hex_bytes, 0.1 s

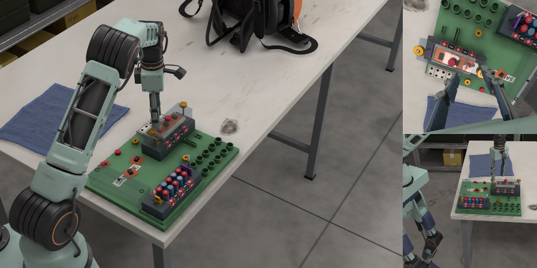R -136 1055 1287, 0 100 -1, 3 -1 -100, 53. Base. Camera 2066, 0 66 75, 100 0 0

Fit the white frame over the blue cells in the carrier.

7FB7938067FB80070D9D6800800800
